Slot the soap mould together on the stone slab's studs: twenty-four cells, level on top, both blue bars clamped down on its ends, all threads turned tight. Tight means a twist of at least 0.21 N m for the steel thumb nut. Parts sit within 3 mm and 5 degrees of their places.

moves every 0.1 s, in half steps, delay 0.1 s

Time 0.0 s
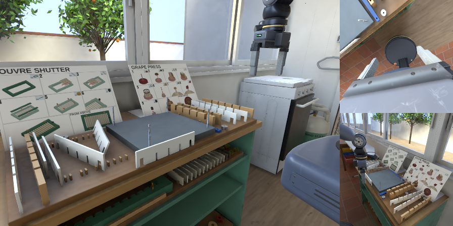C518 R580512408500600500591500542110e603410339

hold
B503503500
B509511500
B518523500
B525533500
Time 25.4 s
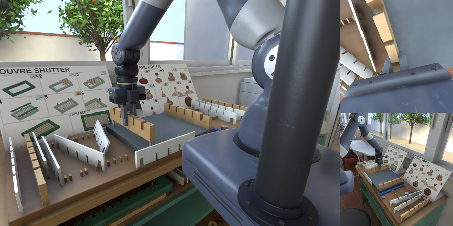C518 R466558405500600500576500565018e508431375

R503528499
R503516499
R503506499
R503502499
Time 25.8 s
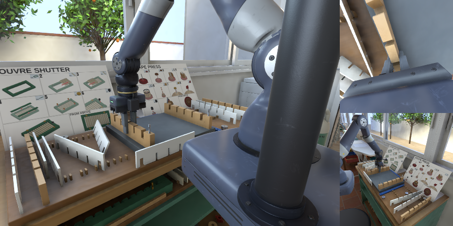C518 R466564405500600500576500565018e505435377

hold
hold
R502498501
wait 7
R503498499500500500510
R503498499500500500509
hold
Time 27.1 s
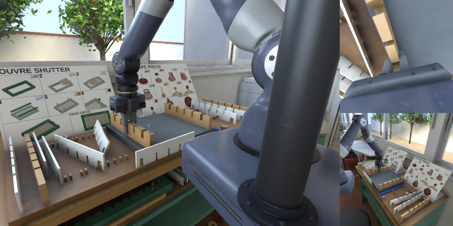C518 R466564405500600500576500565027e505435377

hold
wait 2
R503496499
R503482499
R503464499
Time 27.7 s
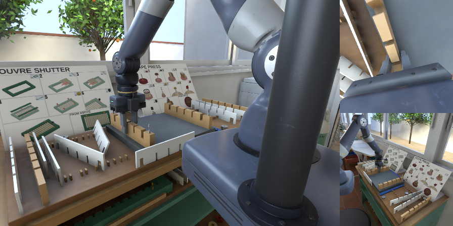C518 R466562405500600500576500565027e506434377

R503440499
R494430495
R467446472
R439472447
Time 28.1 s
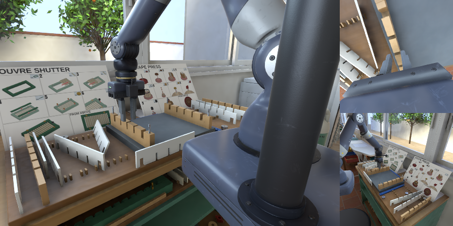C518 R462550403499600500576501565027e510428371

R423490435
R418496432500500500488
R418498430
R420500431
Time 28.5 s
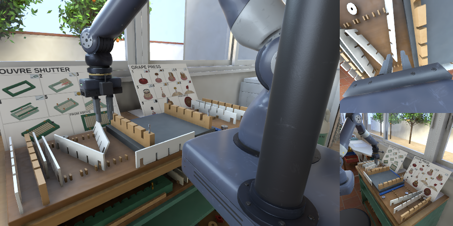C518 R445549388500600500576500565016e502432364

R419500433
R418500430
R418498430
R419498433
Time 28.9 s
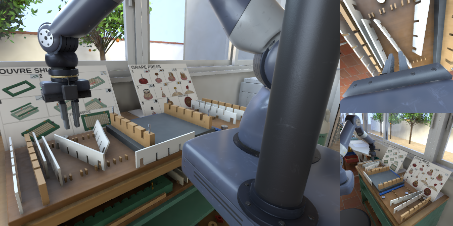C518 R426549373500600500576500565015e492438356

R418500432
R419504433
R425516436
R439530447
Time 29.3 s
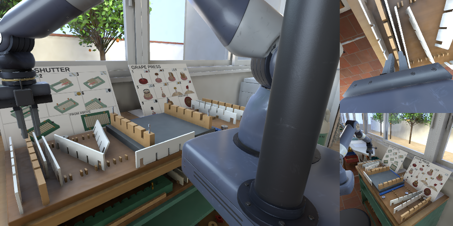C518 R410550360500600500576500565015e484446351

R464540469
R487540487
R497522496
R500504500
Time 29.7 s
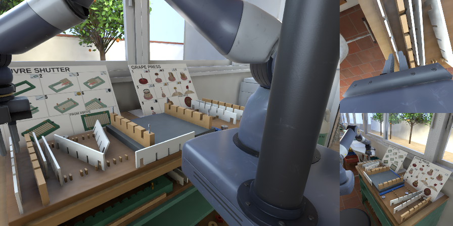C518 R403558354500600500576500565015e477457347

hold
hold
R504516502
R503534504
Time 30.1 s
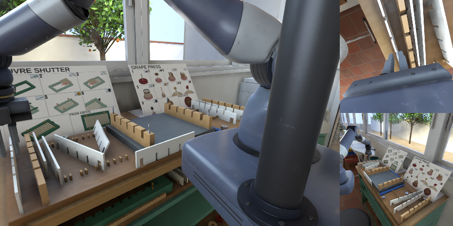C518 R403559354500600500576500565015e477457347

R503544504
R502536501
R503520499
hold
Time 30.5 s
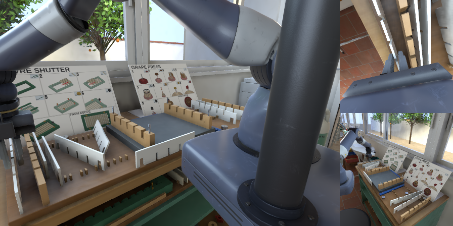C518 R404567354500600500576500565015e475462348

hold
R503498499500500500485
hold
hold
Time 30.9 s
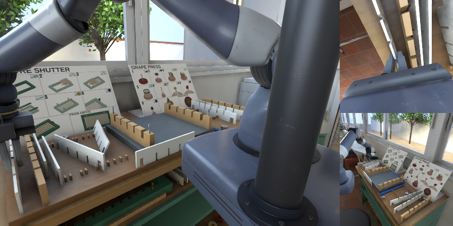C518 R404567354500600500576500565005e474462348

R502500501
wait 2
R502478501
R502454501
R500426500
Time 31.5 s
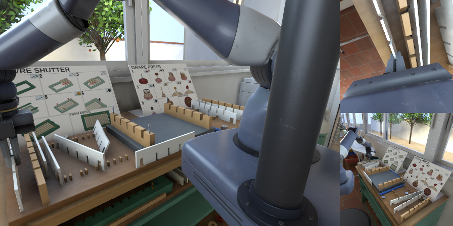C518 R403563354500600500576500565005e476459348

R504410502500502500500
R512400508500506500500
R526406520500512500500
R548430537500524500500
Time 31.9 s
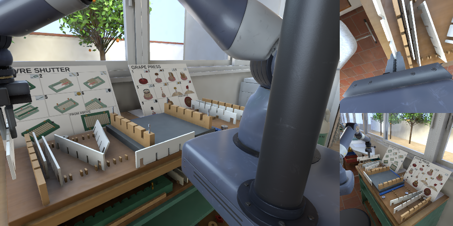C518 R405545355500600500578501563005e481451348

R569458554500534500500
R578480563500538500500
R583492566500540500500
R582498565501540498500
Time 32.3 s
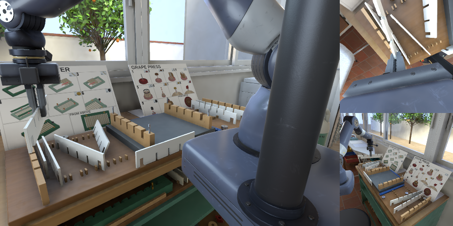C518 R422537369499600499593501537005e494436354

R582498565501540498500
R582498565500540500500
R583498566500540500500
R582498565501540498500
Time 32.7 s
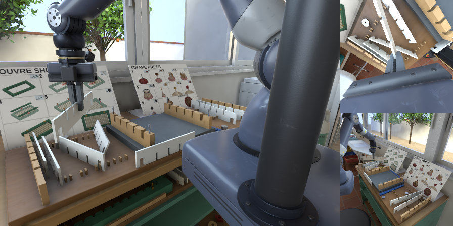C518 R437537382499600500599501511005e502430359

R582498565501542498500
R582498565500540500500
R582498565500540500500
R583498566501540498500
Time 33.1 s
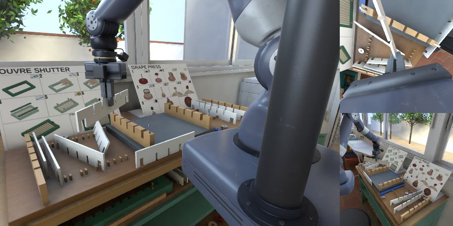C518 R455537396499600499598501480005e511425364

R582498565503540499500
R580498564502540501500
R582498565500542500500
R582498565501540498500
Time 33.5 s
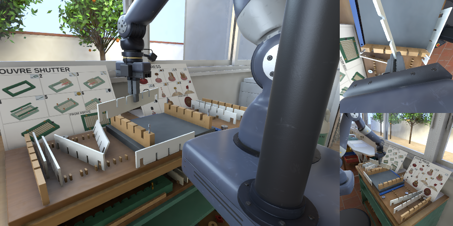C518 R474537413499600500585501447005e522422371

R580502564501540498500
R573514559500536500500
R563530549500532500500
R540538531501520498500
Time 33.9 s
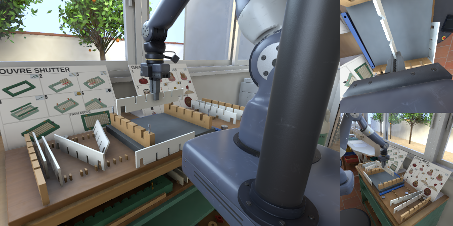C518 R490541426499600500567500426005e528423378

R518538513501508498500
R505524503
hold
hold
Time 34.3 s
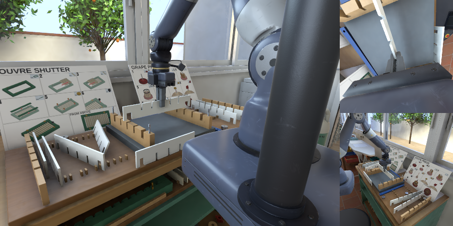C518 R492546428500600500564500423005e526425381

hold
R501516498
R501532498
R501536498
R500530500
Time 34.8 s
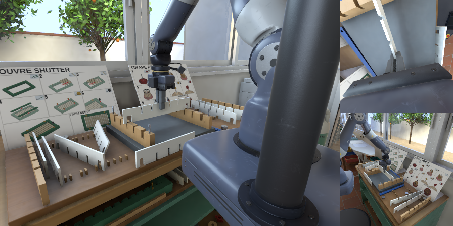C518 R492551427500600500564500424005e524427384

R501524498
R503522499
R503526499
R503526499
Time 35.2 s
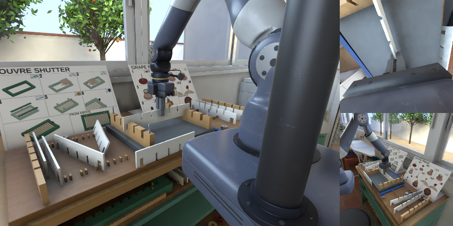C518 R492556427500600500565500424005e522429386

R501520498
R501514498
R502506501
hold
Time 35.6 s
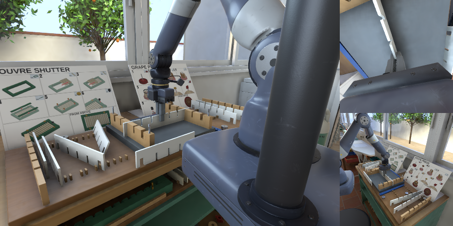C518 R492561427500600500565500424005e521432389

R503502499
hold
R502498501500500500500
hold
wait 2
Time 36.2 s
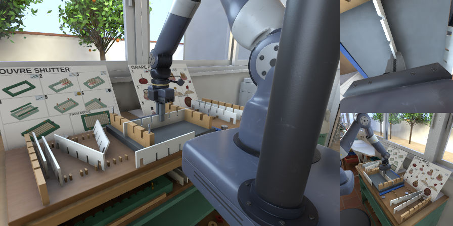C518 R492561428500600500565500424005e521432389

R501500498500500500510
hold
hold
hold
hold
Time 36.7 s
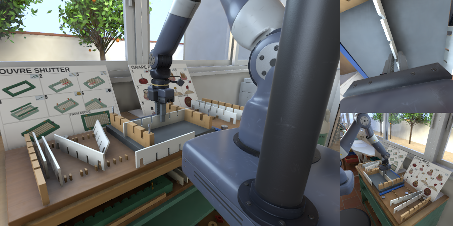C518 R492561427500600500565500424015e520432389

hold
R503498499
R503488499
R503476499
R501458498
R504444502502502501500
R523452521502518501500
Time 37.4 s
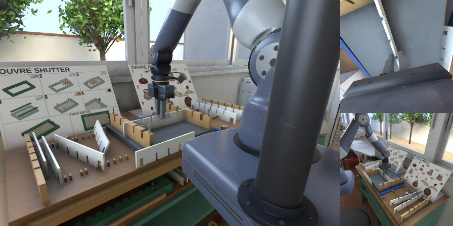C518 R492554427500600500564500424015e524428385

R551470546500538500500
R568486565500552500500
R574494571500556500500
R577500570500556500500
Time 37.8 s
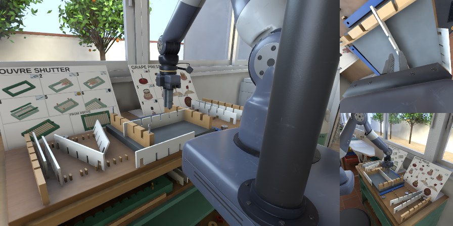C518 R501549436499600500544501410015e530427387

R577500570500558500500
R573498570501558498500
R573500568501556498500
R574500571501556498500
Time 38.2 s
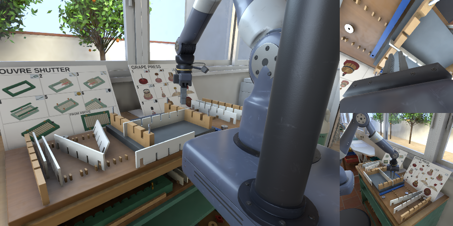C518 R520549454500600500496500400015e539431397

R577500570500558500500
R575498569503558499500
R574498571503558499500
R573498570501556498500
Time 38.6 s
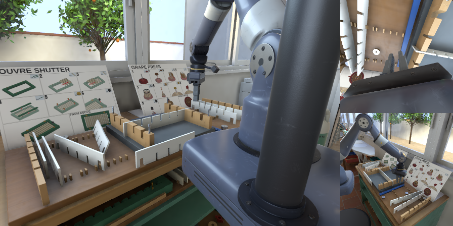C518 R537549469500600500454500411015e547437405

R575500569500556500500
R569514563500552500500
R562530555501546498500
R540538536501530498500
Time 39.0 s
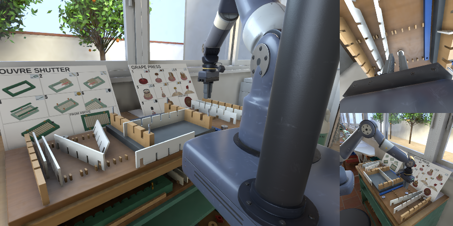C518 R550550482500600500425500434015e553443412

R517538515503514499500
R504526504
hold
R501500498
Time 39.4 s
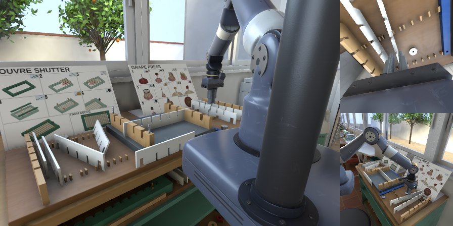C518 R556558487500600500416500446015e556451417

hold
hold
hold
R499496497
hold
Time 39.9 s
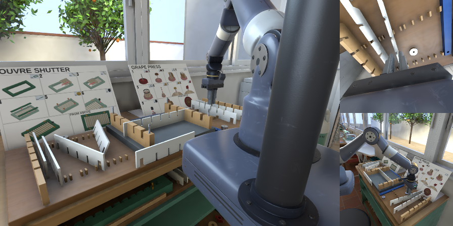C518 R556558487500600501416501446015e556451417

R499498497
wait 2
R502516496
R502536496499500502500
R502542496
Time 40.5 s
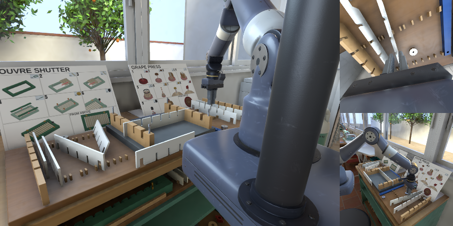C518 R556560487500600500416501446015e556453419

R501538498
R501522498
hold
hold
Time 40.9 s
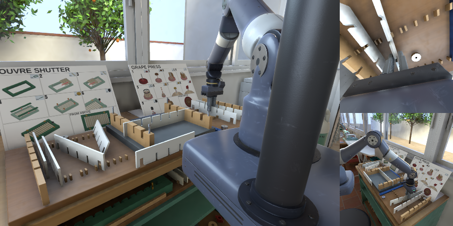C518 R556567487500600500416500446015e556456420

R501498498500500500485
hold
hold
hold
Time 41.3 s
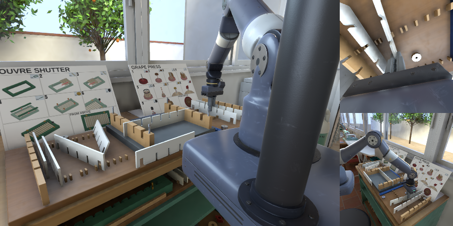C518 R556567487500600500416500446005e556456420

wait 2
R501476498
R500452500
R500424500
R497410496
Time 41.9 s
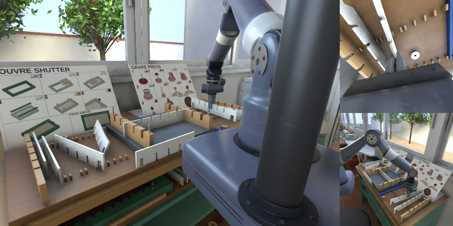C518 R556562487500600500416500446005e556453419

R487402489500492500500
R471404477500480500500
R447430458500462500500
R426460443500448500500
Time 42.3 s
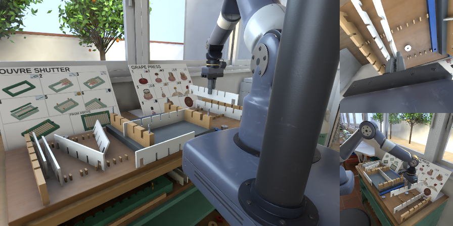C518 R552540484500600501422500437005e553439408

R413482437500442500500
R412494434498440499500
R412500434497438501500
R411498436499438502500
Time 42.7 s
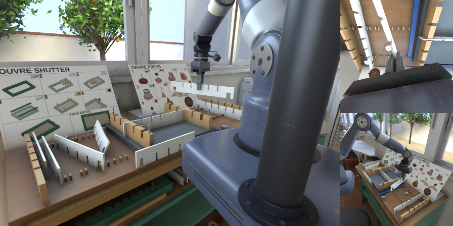C518 R535537472501600500452501412005e546433401

R411498436499438502500
R412498434500440500500
R412498434500440500500
R414498435499440502500
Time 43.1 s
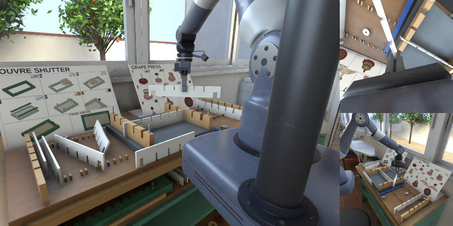C518 R513537456501600500503500400005e536428391

R413498437499440502500
R413500437499440502500
R417512438499442502500
R428526446499450502500
